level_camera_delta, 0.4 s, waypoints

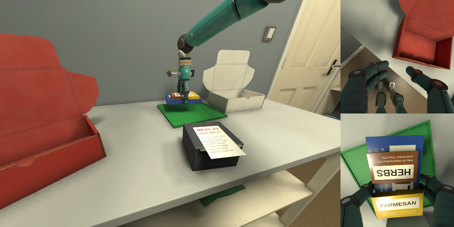R 66 170 559, 0 100 1, -12 -1 99, 85, tips 0 -52 145, 12 50 147, -12 49 147. L -338 104 35, -15 90 41, 57 -26 78, 36, tips 0 27 145, 12 -26 146, -12 -26 146. Base. Head -46 25. Camera 1069, 0 42 91, 100 0 0

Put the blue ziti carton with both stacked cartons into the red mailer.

R397443395500475501485t500509500i500493500m500492500 L500500500500500500501t500500500i500500500m500500501 E501500
